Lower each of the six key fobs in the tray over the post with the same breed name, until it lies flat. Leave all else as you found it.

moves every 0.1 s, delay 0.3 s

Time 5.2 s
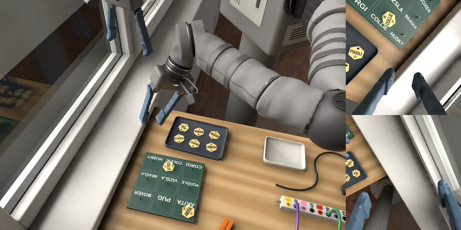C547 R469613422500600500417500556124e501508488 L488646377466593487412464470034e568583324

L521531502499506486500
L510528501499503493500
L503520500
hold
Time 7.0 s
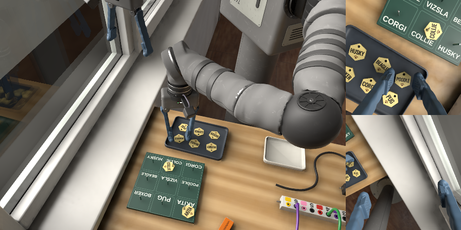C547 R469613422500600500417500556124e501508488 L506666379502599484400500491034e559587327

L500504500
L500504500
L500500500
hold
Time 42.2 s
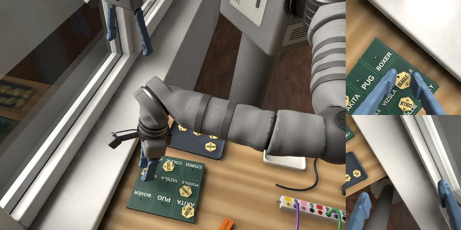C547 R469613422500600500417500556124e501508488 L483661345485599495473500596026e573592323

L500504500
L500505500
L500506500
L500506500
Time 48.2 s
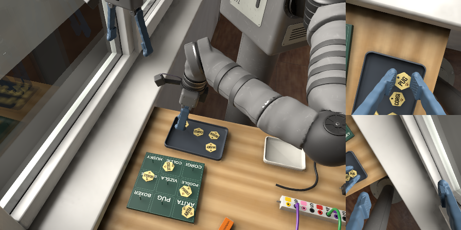C547 R469613422500600500417500556124e501508488 L507662390484599503519500598026e572595324

L484500431499488501500
L484500430499488500500
L484500430499488501500
L484500430499488500500
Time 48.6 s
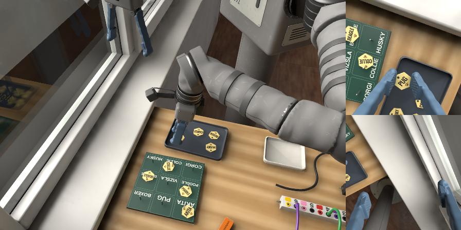C547 R469613422500600500417500556124e501508488 L503659371484599502509499600026e581592321

L485500433499489501500
L487500440499490501500
L490503455499492501500
L493506470
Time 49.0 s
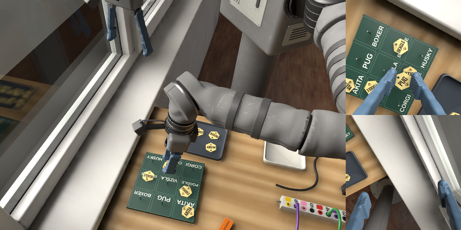C547 R469613422500600500417500556124e501508488 L498659347484599500494499600026e587590320

L496506485499497500500
hold
L500501499
L500501500500500500500
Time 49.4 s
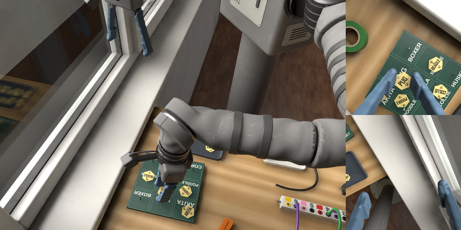C547 R469613422500600500417500556124e501508488 L494660330484599498484500599026e587591320

hold
L500500500
hold
L500500501
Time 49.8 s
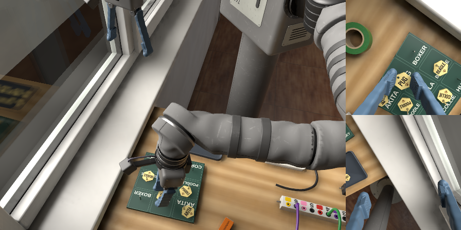C547 R469613422500600500417500556124e501508488 L494661328484599497483500599026e587591320

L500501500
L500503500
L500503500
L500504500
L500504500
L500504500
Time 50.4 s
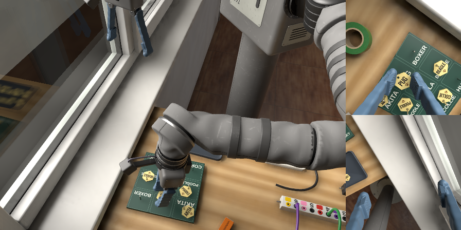C547 R469613422500600500417500556124e501508488 L494661328484599497483500599026e587591320

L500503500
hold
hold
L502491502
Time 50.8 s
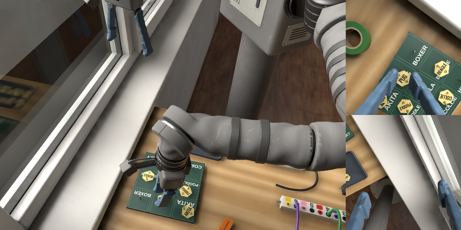C547 R469613422500600500417500556124e501508488 L494663328484599497483500599021e587592321

L505483507500499500503
L513483516500497500500
L520489525500495500506
L525497529500494499500
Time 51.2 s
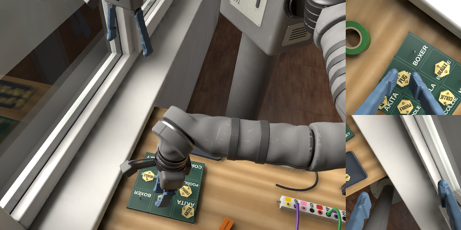C547 R469613422500600500417500556124e501508488 L494663328484599497483500599021e587592321

L524499529500494500500
L523500529501495500500
L523500528501495500500
L524500529501495499500
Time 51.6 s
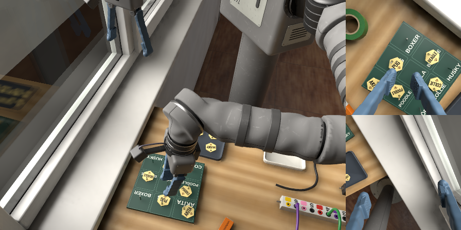C547 R469613422500600500417500556124e501508488 L499658335484599496478500598027e591589320

L524500529500495499503
L524500529500495499500
L524500529500495499505
L524500528501494499500
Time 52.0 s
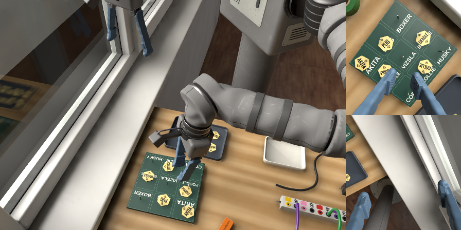C547 R469613422500600500417500556124e501508488 L507658345484599495472500596027e596589320

L523501529501495499500
L523501528501495500500
L523501529500495500500
L525505530500494500500
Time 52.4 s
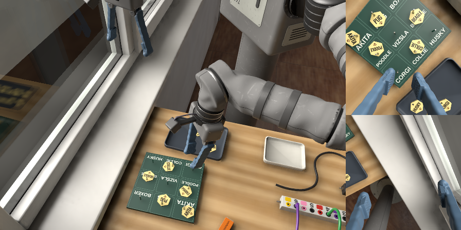C547 R469613422500600500417500556124e501508488 L516658356485599494466500594032e599588320

L526510531500494499500
L520517524
L512520514
L504515505501499500500
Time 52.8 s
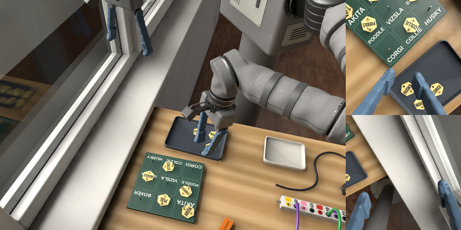C547 R469613422500600500417500556124e501508488 L524659366485599493460500592032e600588320

hold
hold
hold
L500506500
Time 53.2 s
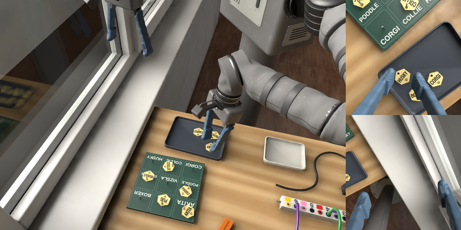C547 R469613422500600500417500556124e501508488 L529664372486599493457500590032e599591320

L500511499500499500500
L501514499
L500512499
L500508500
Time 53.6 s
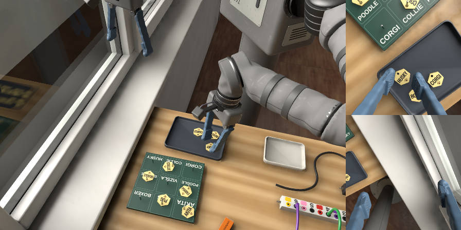C547 R469613422500600500417500556124e501508488 L529665372486599493456500590032e599592320

hold
L500505500500500500490
hold
hold
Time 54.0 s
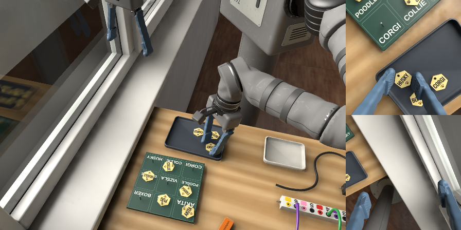C547 R469613422500600500417500556124e501508488 L529669372486599493456500590032e600593320

hold
hold
hold
L500500500
L500490500
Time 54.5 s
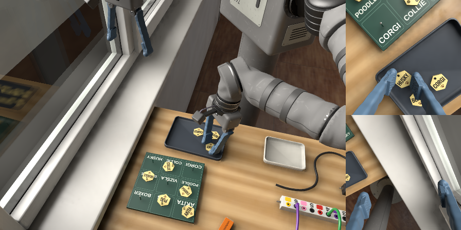C547 R469613422500600500417500556124e501508488 L529669372486599493456500590026e599593320

L497480499
L491471497
L480475495e484489498
L468484492
L457493488
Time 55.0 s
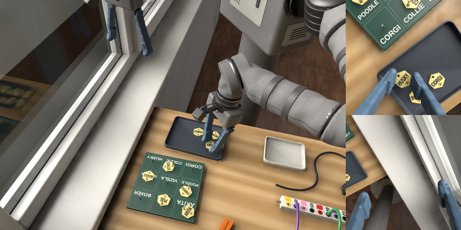C547 R469613422500600500417500556124e501508488 L529665372485599493456500590026e600592320

L447498485
L441500484
L437499484
L440499484
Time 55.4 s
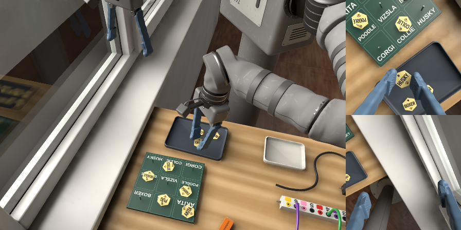C547 R469613422500600500417500556124e501508488 L517659368486599493456500590026e593590320

L445499485499501501500
L456502488
L470505492
L483507495
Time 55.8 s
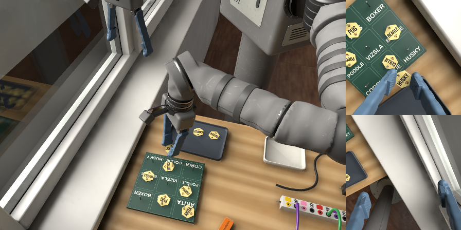C547 R469613422500600500417500556124e501508488 L497659363487599494456500590026e578592322

hold
hold
hold
L500500500
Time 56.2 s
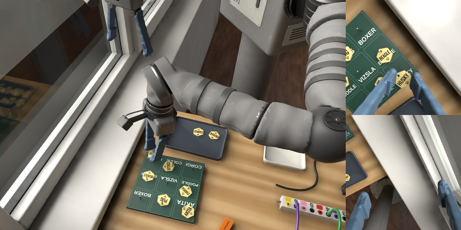C547 R469613422500600500417500556124e501508488 L487661360486599493456500590026e569593325

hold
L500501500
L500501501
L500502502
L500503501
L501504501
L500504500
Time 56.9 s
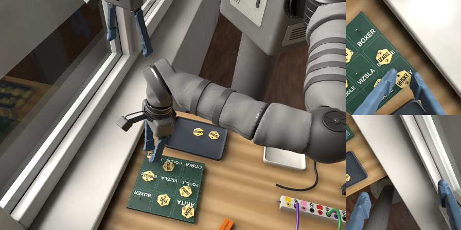C547 R469613422500600500417500556124e501508488 L486661360486599493456500590026e569594325

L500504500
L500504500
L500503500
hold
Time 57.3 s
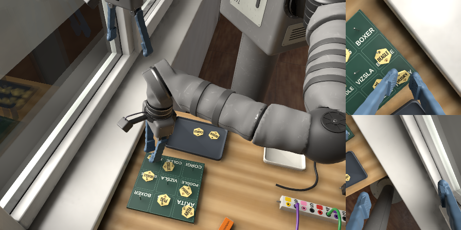C547 R469613422500600500417500556124e501508488 L486663360486599493456500590022e569595325

hold
L502491501500498500500
L505483504500496500503
L513482509500490500500
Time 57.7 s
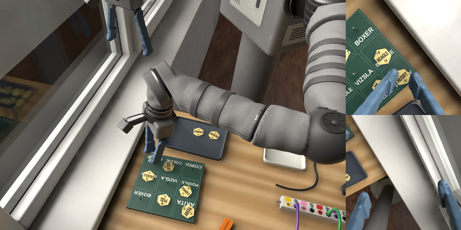C547 R469613422500600500417500556124e501508488 L486663360486599493456500590022e569595325

L521489514500484500504
L526496517500480500500
L527499519500478500506
L527500520500478499500
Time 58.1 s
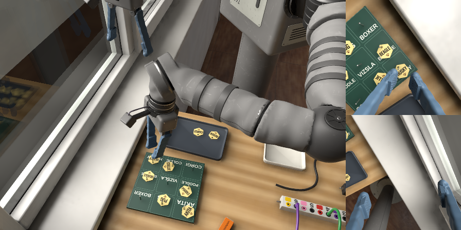C547 R469613422500600500417500556124e501508488 L489659362486599492450500587022e569593324

L528500520500478499500
L528500520501478499500
L528500519501478500500
L528500519501478500500
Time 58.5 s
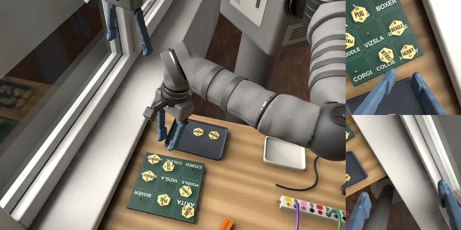C547 R469613422500600500417500556124e501508488 L498658369488599488430500571028e571590324

L528500520500479499504
L528500520500479499500
L527501520500478499505
L528506520500478499500
